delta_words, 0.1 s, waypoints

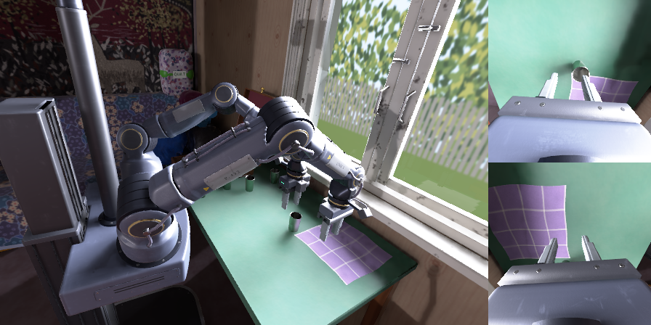R 309 537 599, 0 100 0, -84 0 -54, 48. L 208 537 754, 0 100 1, 84 0 54, 48. Base. Camera 669, 3 45 89, 100 -6 0

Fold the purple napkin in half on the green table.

R away 1 ccw 1 L away 1 ccw 1 B503487483
